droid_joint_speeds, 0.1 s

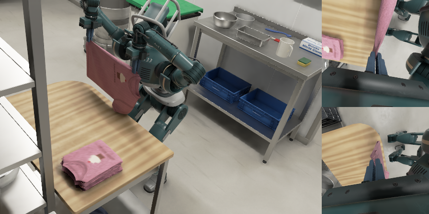R joints 150 51 -102 110 134 -108 -28, 309 -213 1109, 7 0 -100, -100 -1 -7, 4. L joints 141 44 -91 109 135 -108 -17, 302 168 1109, 5 0 -100, -100 -2 -5, 4. Torso joints 245. Base. Camera 1223 1178 1892, -61 -54 -58, -73 67 14

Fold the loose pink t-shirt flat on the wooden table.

[-0.27, -0.01, -0.08, -0.03, -0.23, 0.17, -0.12, 0.98, -0.25, -0.03, -0.10, -0.02, -0.26, 0.12, -0.12, 0.99, 0.000, 0.000, 0.000, 0.00]
